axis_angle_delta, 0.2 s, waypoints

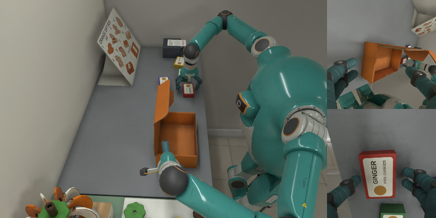R 365 -319 30, 0 -11 -99, 100 4 0, 72, tips 0 -45 145, 12 44 146, -12 44 146. L 461 266 185, 12 -76 -64, 10 -63 77, 84, tips 0 51 146, 12 -49 147, -12 -50 147. Base. Camera 442 827 920, 3 -74 -67, -100 -5 0

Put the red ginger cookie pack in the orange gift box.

right position: 0.0 0.1 -1.0; rotation: 0.23 -0.97 0.07 0.2; gripper: 7.1; thumb: 0.0 0.1 0.0; index: 0.0 -0.3 0.0; middle: 0.0 -0.3 0.0
left position: 0.0 0.0 0.0; gripper: 8.4; thumb: 0.0 0.0 0.0; index: 0.0 0.0 0.0; middle: 0.0 0.0 0.0
base: 0.0 0.0 0.0
